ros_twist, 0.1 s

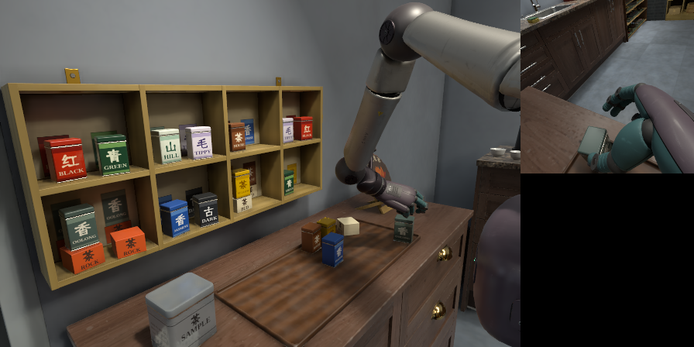R 427 -429 929, 16 -71 -68, -98 -22 0, 63, tips 15 8 124, 24 86 125, 6 86 125, -10 41 66, -21 40 60. Base. Camera 99 472 1241, 70 -68 -22, -70 -71 -4

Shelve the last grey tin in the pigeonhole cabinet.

twist: {linear: {x: -0.001, y: -0.003, z: -0.014}, angular: {x: 0.00, y: 0.00, z: 0.00}}
gripper: {position: 0.064}
thumb: {thumb_x: 0.000, thumb_y: 0.000, thumb_z: 0.000}
index: {index_x: 0.000, index_y: 0.000, index_z: 0.000}
middle: {middle_x: 0.000, middle_y: 0.000, middle_z: 0.000}
ring: {ring_x: 0.000, ring_y: 0.000, ring_z: 0.000}
little: {little_x: 0.000, little_y: 0.000, little_z: 0.000}
cmd_vel: {linear: {x: 0.000, y: 0.000}, angular: {z: 0.00}}
